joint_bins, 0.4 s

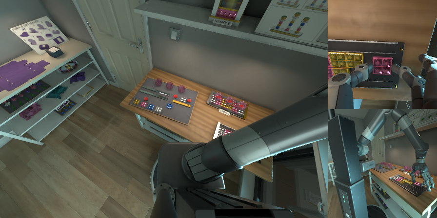R joints 70 37 -4 110 -5 39 32, 211 -491 58, 0 0 -100, -48 -88 0, 42, tips 0 -34 176, 30 95 176, 0 31 178, -30 95 176. Torso joints 770. Camera 9 157 825, 53 0 -85, 1 -100 0

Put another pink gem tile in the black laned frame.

128 136 129 127 131 120 129 45 128 128 128 128 128 128 128 128 128 128 128 128 128
